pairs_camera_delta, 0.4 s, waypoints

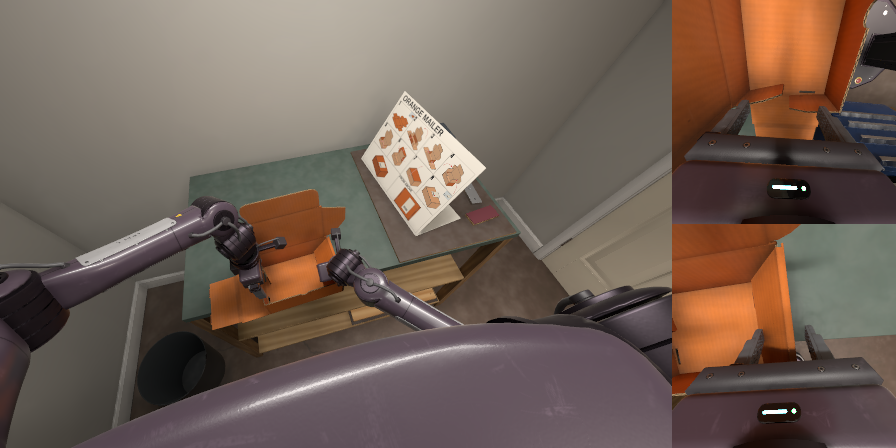R -4 136 788, -12 19 98, 96 -22 16, 59. L -215 149 736, 0 55 84, 27 81 -53, 98. Base. Head -16 56. Camera 782, 0 -56 -83

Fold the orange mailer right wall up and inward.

R: position x=-6 y=-25 z=+36 rotation rx=+8.0 ry=-1.3 rz=+1.4 grip=-12 | L: position x=-1 y=+8 z=+6 rotation rx=-0.9 ry=+0.0 rz=+0.3 grip=+1 | base forward=+0 left=+0 turn_left=+0.0
